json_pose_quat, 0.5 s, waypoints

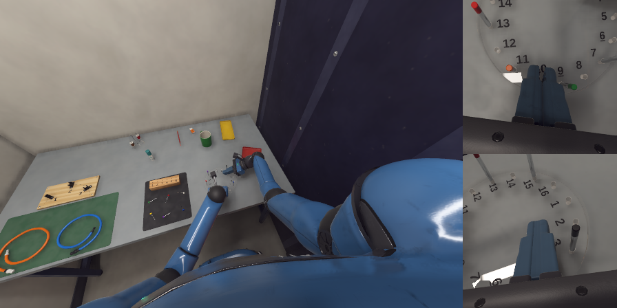R 590 -134 38, 18 81 -56, 98 -21 1, 0. L 475 -65 63, 49 -10 -87, -21 -98 0, 5. Base. Head -17 52. Camera 100 -22 856, 59 -18 -78, -29 -96 0
{"right": {"position": [0.590, -0.134, 0.038], "rotation": [0.290, -0.686, -0.558, -0.365], "gripper": 0.000}, "left": {"position": [0.475, -0.065, 0.063], "rotation": [0.027, 0.961, -0.102, 0.257], "gripper": 0.005}, "base": [0.000, 0.000, 0.000], "head": [-0.298, 0.903]}

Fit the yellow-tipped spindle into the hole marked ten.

{"right": {"position": [0.589, -0.133, 0.032], "rotation": [0.290, -0.689, -0.558, -0.359]}, "left": {"position": [0.476, -0.065, 0.061], "gripper": 0.020}}
